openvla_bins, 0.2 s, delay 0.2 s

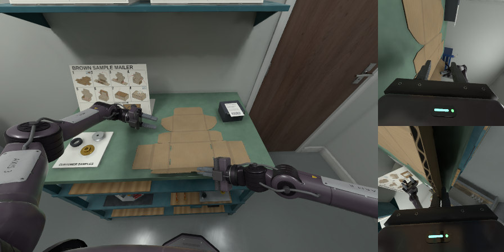R 47 180 555, -78 9 61, 4 99 -11, 3. L -175 -14 697, 96 26 7, 23 -68 -70, 50. Base. Head 6 46. Camera 576, 0 -69 -72

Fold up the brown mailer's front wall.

127 119 132 83 129 125 1 128 128 128 128 128 128 116 128 128 128 128 128
